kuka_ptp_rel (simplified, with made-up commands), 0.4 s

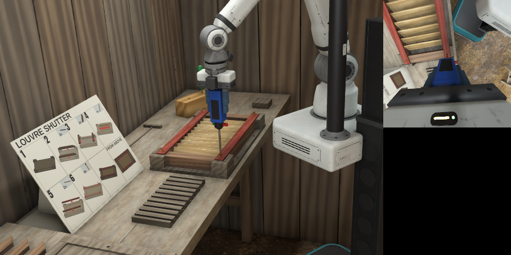R joints -74 13 121 0 46 134, 177 402 227, 0 -1 -100, -86 -50 0, 42. Torso joints 529. Base. Camera -1087 1289 769, 79 -49 -36, -55 -83 -7

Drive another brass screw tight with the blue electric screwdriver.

PTP_REL {A1 0.09, A2 0.80, A3 0.35, A4 0.01, A5 -1.10, A6 -0.09}
GRIP(30.0)
